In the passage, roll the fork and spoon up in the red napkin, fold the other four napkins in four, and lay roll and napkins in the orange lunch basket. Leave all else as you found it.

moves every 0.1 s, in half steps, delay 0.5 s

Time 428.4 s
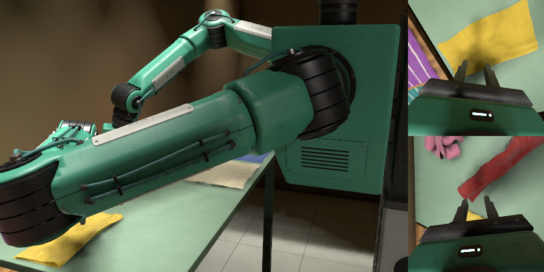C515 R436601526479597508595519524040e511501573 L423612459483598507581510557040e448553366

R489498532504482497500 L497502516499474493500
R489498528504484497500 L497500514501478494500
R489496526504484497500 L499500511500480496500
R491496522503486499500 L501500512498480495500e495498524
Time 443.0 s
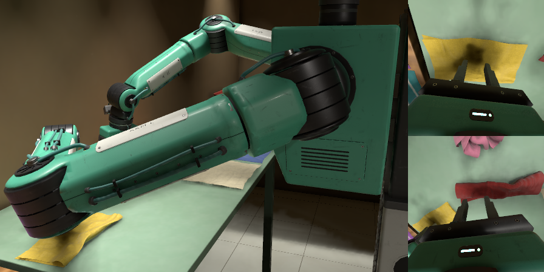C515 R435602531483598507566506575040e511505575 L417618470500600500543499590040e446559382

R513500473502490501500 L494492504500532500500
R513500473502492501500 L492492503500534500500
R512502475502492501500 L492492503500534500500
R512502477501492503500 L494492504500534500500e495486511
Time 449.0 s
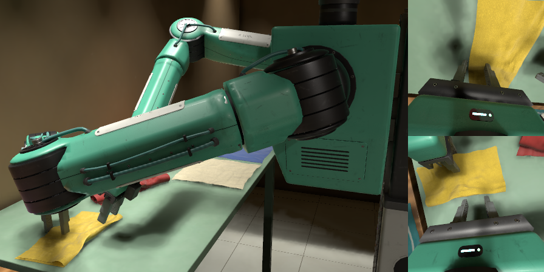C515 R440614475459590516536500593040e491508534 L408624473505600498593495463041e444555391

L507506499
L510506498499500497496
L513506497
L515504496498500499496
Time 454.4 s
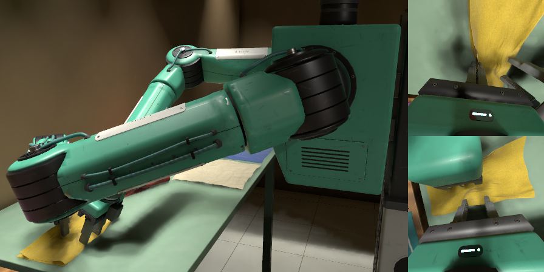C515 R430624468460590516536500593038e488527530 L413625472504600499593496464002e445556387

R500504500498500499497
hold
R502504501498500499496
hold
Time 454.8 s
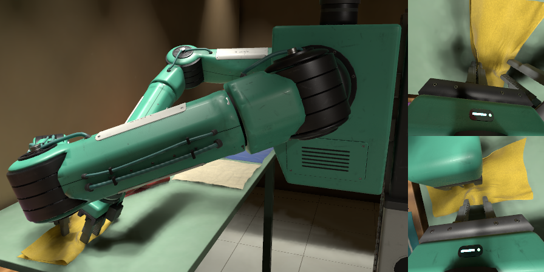C515 R430624468459590516536500593028e488527530 L413625472504600499593496464002e445556387

R502504501499500502497
hold
R502506501498500499496
hold
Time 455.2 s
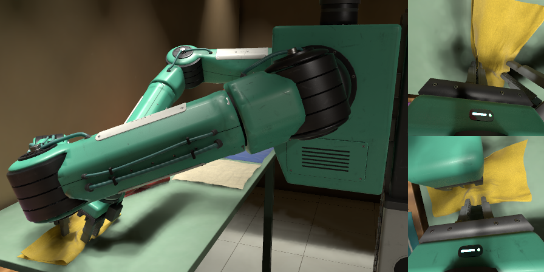C515 R430624468460590516536500593021e488527530 L413625472504600499593496464002e445556387

R502504501500500500497
hold
R502504501498500499497
hold
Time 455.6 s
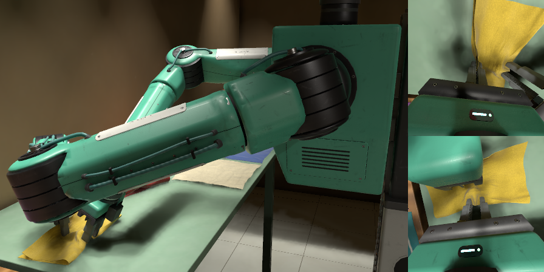C515 R430624468459590516536500593015e488527530 L413625472504600499593496464002e445556387

R502504501500500500497
hold
R501506503500500500497
hold
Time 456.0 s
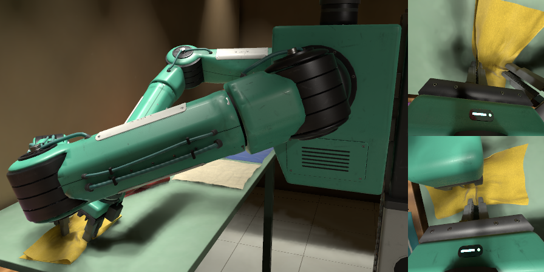C515 R430624468459590516536500593009e488527530 L413625472504600499593496464002e445556387

R503504504
R501504503498500499505
hold
hold
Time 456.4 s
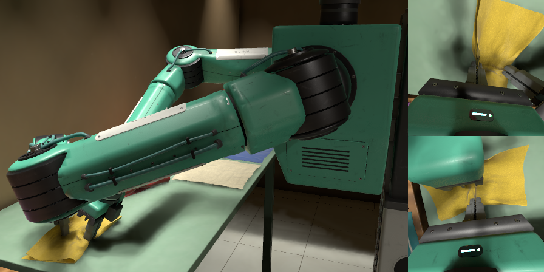C515 R430624467459590516536500593002e488527530 L413625472504600499593496464002e445556387

hold
hold
R502492501 L502490501498500499500
R503478499500502500500 L500476500
R501466498 L499462502
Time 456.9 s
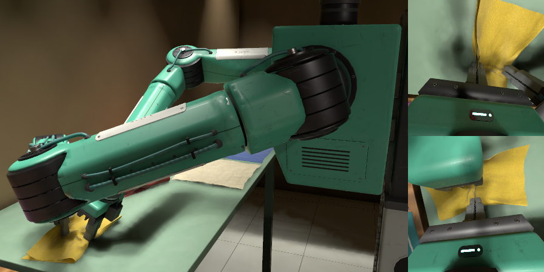C515 R430624467459590515536501593002e488527530 L413625472504600499593496464002e445556387

R502460496501500498500 L501456498498500499500
R503458495501500498500 L501454498
R501458494 L498454499499500497500
R499460493499500497500 L497456496
R498460490 L496456494499500497500
R497456487499500497500 L495454493499500497500e494472499
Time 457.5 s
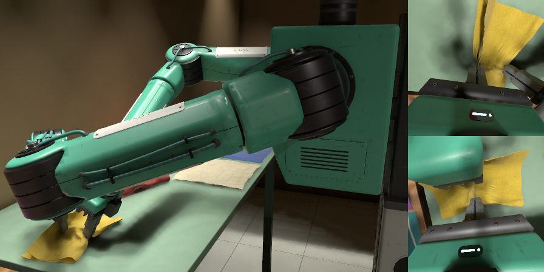C515 R430620467460590515537500593002e488524531 L412621472504600498593495464002e444555387

R498456486 L494454490e494472499
R498456486499500497500 L493454488499500497500
R496458485497500496500 L493456488499500497500
R498462486497500496500 L492458489499500497500
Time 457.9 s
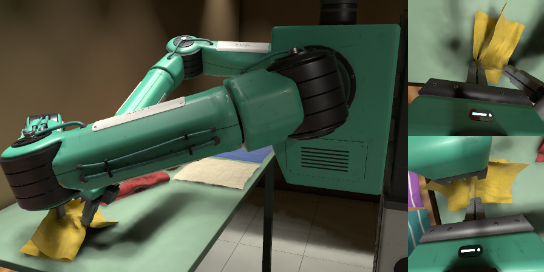C515 R429612466461591516537500593002e489519531 L411612471506600497593493464002e443551387

R499466488499500497500 L493462492498500499500
R501472489499500497500 L495468493498500499500
R502478492 L496476494
R503486495 L497486496
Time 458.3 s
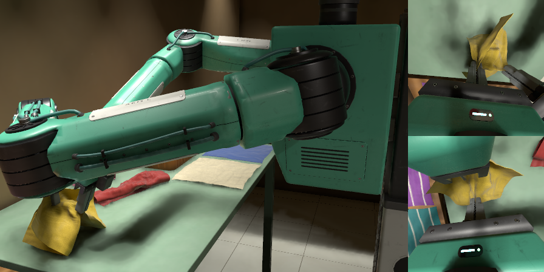C515 R428603463463591515537499593002e489515529 L410602469508600497593491464002e442545385

L499494502
hold
hold
hold
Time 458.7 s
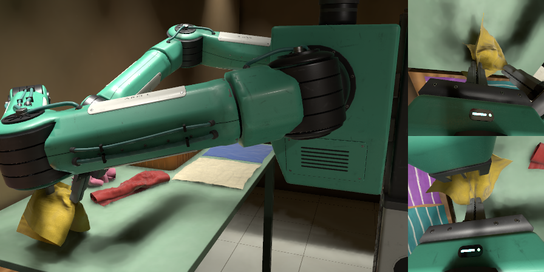C515 R426595460464592515537499593002e489512528 L408595466510599495592489464002e442542385

hold
hold
hold
hold
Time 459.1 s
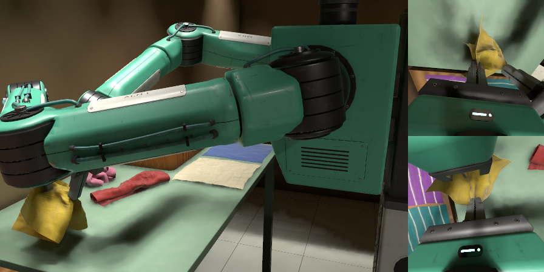C515 R426594460464592515537499593002e489511527 L408593466511599495592488464002e442541385

hold
hold
hold
hold
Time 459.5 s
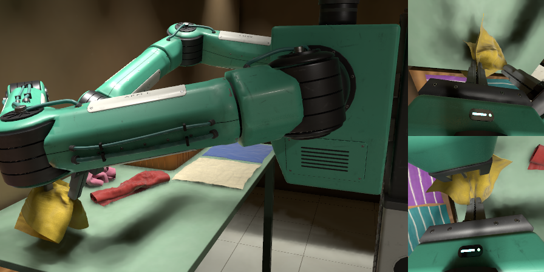C515 R426594460464592515537499593002e489511527 L408593466511599495592488464002e442541385

hold
R509500495491500500500 L504498497492494498500
R511500492485498504500 L508498493485490495500
R513500491479498505500 L510498494479490492500
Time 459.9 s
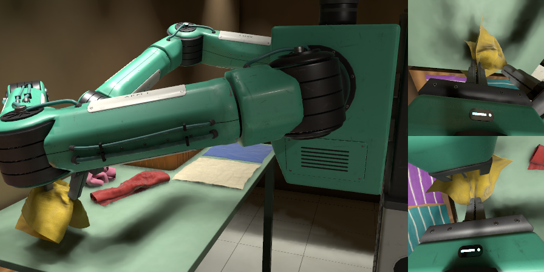C515 R426594460464592515537499593002e489511527 L408593466511599495592488464002e442541385

R514498489478498505500 L511498492476490490500
R512498488475498505500 L512496488471488490500e495476542
R513498487472498506500 L513496487469488491500e494468548
R515498487471498506500 L513494487468488493500e495468551
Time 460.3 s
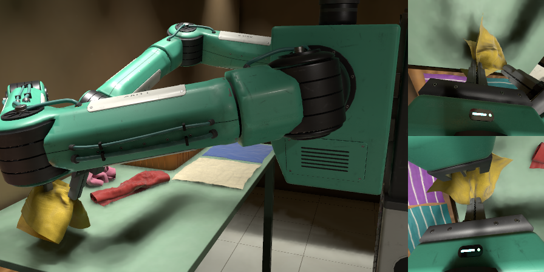C515 R426594459464592511537503593002e489511528 L408593465512599492593486467002e442541385

R515496487470498507500 L515496487466490492500e498470553
R514496485470498507500 L515496487466492492500e500474554
R514494485471496506500 L515494487465492494500e502472559
R513496487471496506500e506520523 L513494487467494495500e505468558
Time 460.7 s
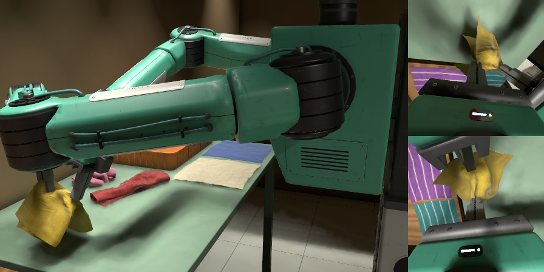C515 R428594457459591496535520592002e490513536 L410593462521595475594474478002e441538392

R513494487471498506500e515534538 L512492488469496496500e507456563
R514498489473498505500 L513496487470498497500e509460563
R513494491474498503500 L512492490472500497500e513460564
R512494490477498502500 L509494491477500497500e515468561
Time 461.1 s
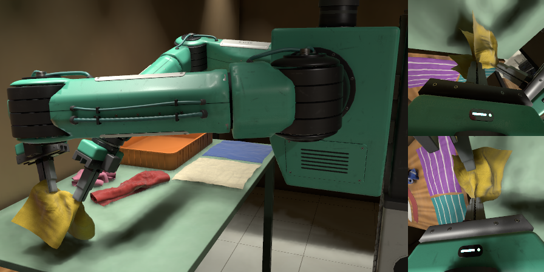C515 R431593453455586476532541585002e493518546 L413593459528584454593464492002e440532402

R511496492479498503500 L509494491479502498500e515478554
R509494491483498503500 L508494493483502498500e514486549
R508496493487498503500 L507494495487502498500e511492541
R506496496493498501500 L504494497493500501500e507498526
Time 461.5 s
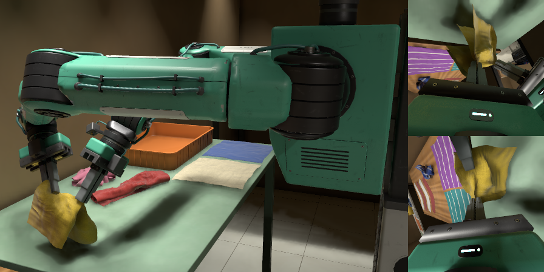C515 R433593450452577458529559576002e496525554 L415592456532570437592460503002e441523413

L503498499497500501500
hold
hold
R503500499
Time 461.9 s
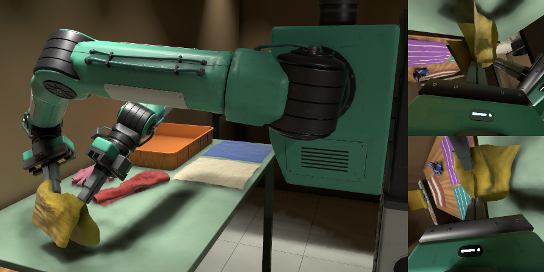C515 R435592449452570447527569567002e498532559 L417591455533560427591460508002e444516424

hold
hold
hold
hold
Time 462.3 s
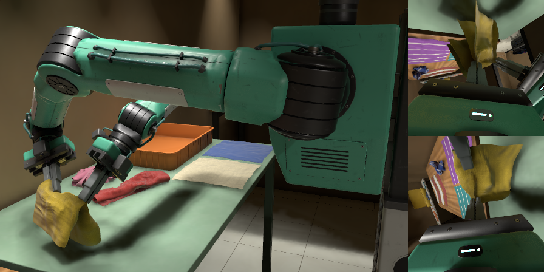C515 R435592448452569445526571566002e499533560 L417591454533558426591460509002e445515426

hold
hold
hold
hold
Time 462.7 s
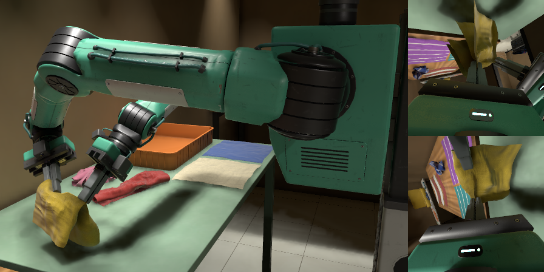C515 R435592448452569445527571566002e499533560 L417591454533558426591460509002e445515426

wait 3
R507506508499500502500 L507504508
R511512519 L511512519
R512518526 L514518527
R513520529502500501500 L514520529500502500500
R513522529 L514522529
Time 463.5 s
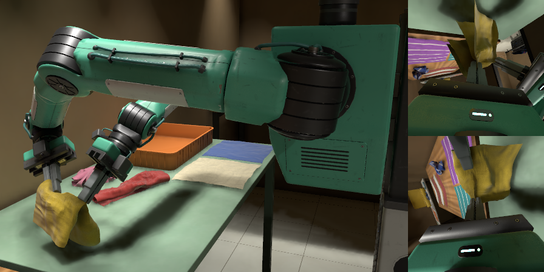C515 R435592448452569445527571566002e499533560 L417591454533558426591460509002e445515426

R513522529 L514522527
R513524529503500499500 L514522527503500499500
R514524531505500498500 L514524529505500498500
R514526529508500497500 L516526530506500496500e513530533
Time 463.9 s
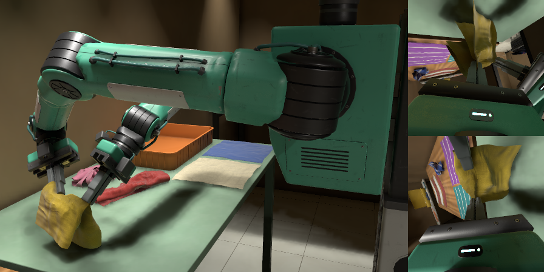C515 R436594451451568445526571565002e501535563 L418593457533558426591460509002e446518429

R514526531508500497500 L514526529508500497500e513528529
R513526529508500497500 L514526529511500496500e511528523
R512524526509500495500 L512524526511500496500
R511520523509500495500 L510520521508500497500
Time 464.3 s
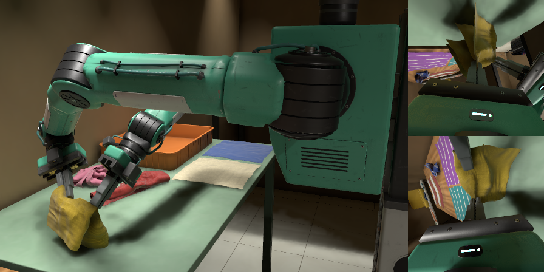C515 R439600458451569446526570566002e504538568 L421599464532559426591459508002e447523434

R509514518507500499500 L510514516505500498500
R505506509504500500500 L507506508504500500500
R504502502 L504500502
hold
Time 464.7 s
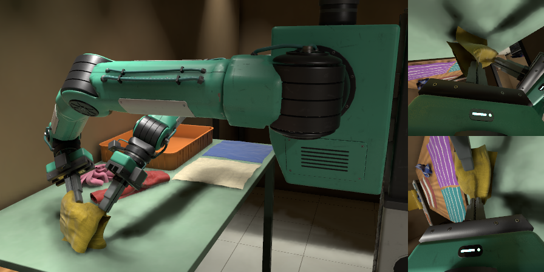C515 R441605465453573450527566570002e507538571 L424605471534562429590456505002e449528439

hold
hold
hold
R502498496 L502498496
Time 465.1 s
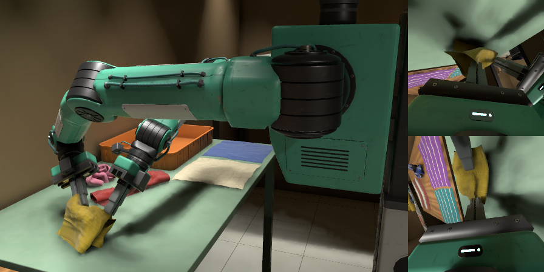C515 R443609469454576454529562573002e507537572 L425608475535565432589455503002e450531441

R500498496
hold
L504498497
hold
hold
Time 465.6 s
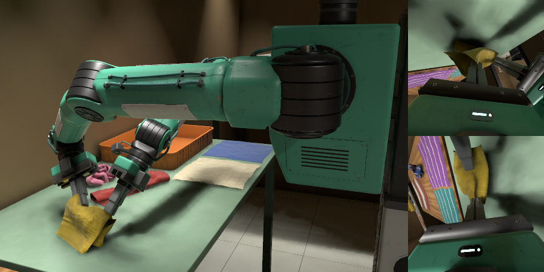C515 R443609469454576454529561574002e507537572 L425608475535565432589455503002e450530441

R505506507503500499500 L505506507503500499500
R510514516 L510514516506500496500
R513520524505500498500 L512522521509500495500
R514522527508500497500 L513524524509500495500
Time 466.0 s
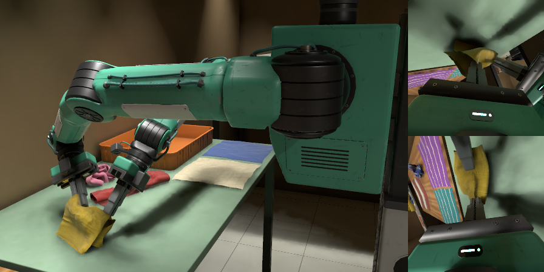C515 R443609468454576454529561574002e507537572 L425608474535565432589455503002e450530440

R514524527508500497500 L514524527511500496500
R514524527508500497500 L514524527511500496500
R514522529509500495500e502486505 L514520527513500497500
R514520529511500496500e499484502 L515520528513500495500
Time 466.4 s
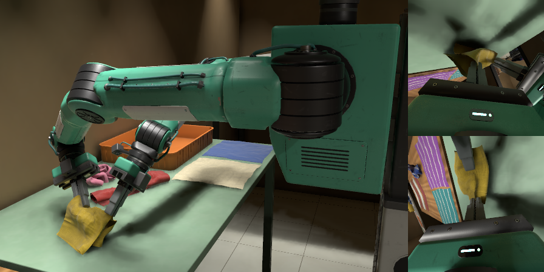C515 R443611470454577455529560574002e508538572 L426610476536566434589454502002e451532441

R514520531512500495500e504492506 L516518530514500494500
R515520532512500495500e503494504 L515518532516500495500
R514516529511500496500 L514516529515500496500
R513512524511500496500 L512512521513500497500
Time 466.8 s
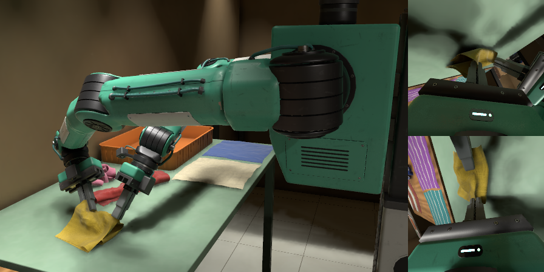C515 R446616476456580459530556577002e509538575 L428616482538569439587451499002e453537444

R507506512 L507506512508500497500
hold
hold
hold
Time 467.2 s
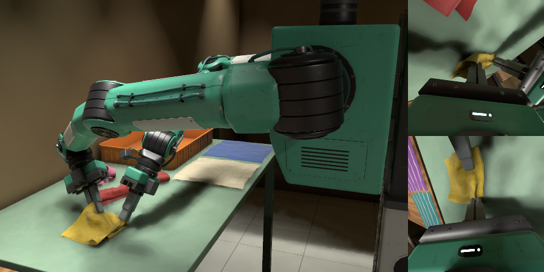C515 R449621483459585466532548582002e510535576 L431620489541574446585448493002e455541447

L504496496500500500510
L506496496500500500511
L508496497
L509494495500500500505
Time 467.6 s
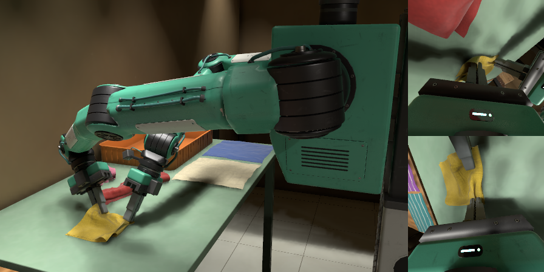C515 R450622486461587470533544584002e511534577 L432622493542576451584447490002e456542448

L506494496e504494506
L505494498e505496509
L502492501
L495490502
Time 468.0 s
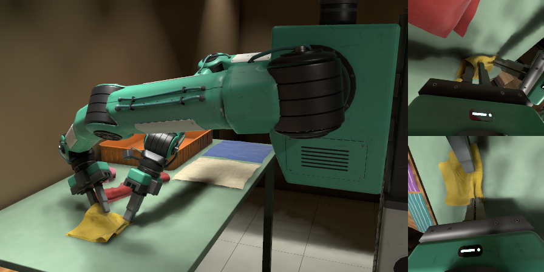C515 R450622486461587470533544584002e511534577 L433622492542576451584447490013e455542447

L485486508
L479484512
L479482512
L480480508
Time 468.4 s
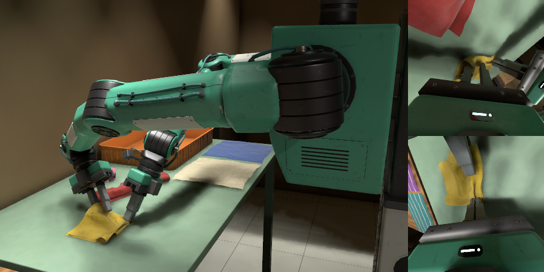C515 R450622486461587470533544584002e511534577 L434621492542576451584447490018e455540447

L486474502
L492468498499500502507
L493458492
L495454488500502500505
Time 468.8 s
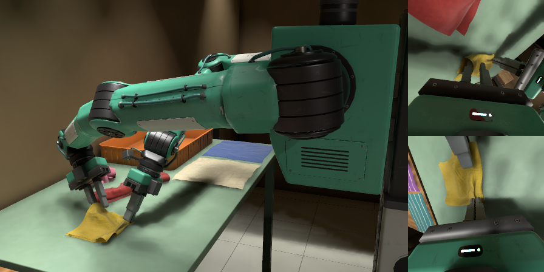C515 R450622486461587470533544584002e511534577 L430619494543576451584446490018e458542451

L495456487
L497464487500500500500
L500478491
hold
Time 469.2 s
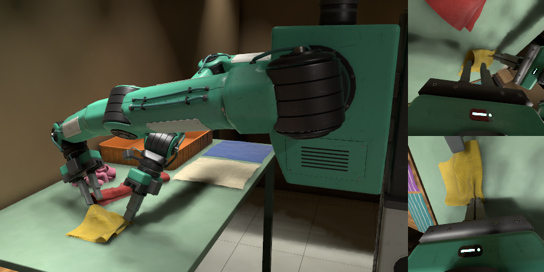C515 R450622486461587470533544584002e510534577 L426615496543576451584446490022e462544457

hold
hold
hold
hold
